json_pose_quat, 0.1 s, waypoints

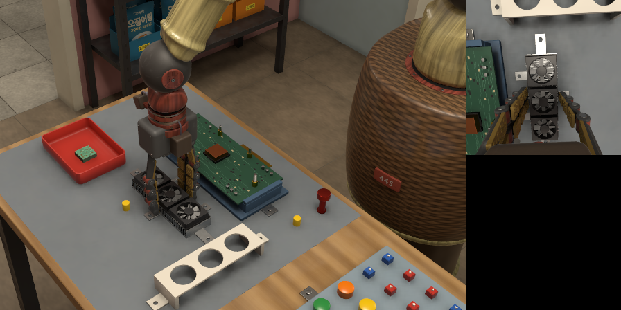R 554 -239 27, 0 0 -100, 99 -10 0, 61. Camera 1139 458 885, -56 -52 -64, -70 71 3
{"arm": {"position": [0.554, -0.239, 0.027], "rotation": [0.002, 0.742, 0.670, -0.001], "gripper": 0.061}}

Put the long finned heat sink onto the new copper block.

{"arm": {"position": [0.555, -0.239, 0.027], "rotation": [0.003, 0.742, 0.670, -0.002], "gripper": 0.046}}
